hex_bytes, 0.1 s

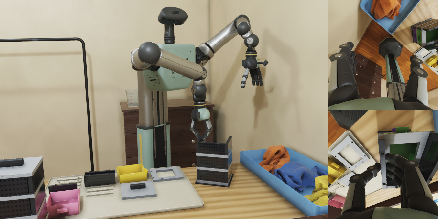R 174 394 1472, 4 100 -2, 95 -5 -32, 7, tips 0 -13 144, 23 12 146, 0 12 146, -23 11 146. L 476 162 1694, 0 100 0, -72 0 -69, 126, tips 0 76 145, 23 -74 147, 0 -74 147, -23 -74 147. Base. Camera 607, -1 17 99, 100 3 0

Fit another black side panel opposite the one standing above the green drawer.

80380380C800800800FFF800800800800800800800800800800800800800800800800800800000800800800800800800800800800800800800800800800
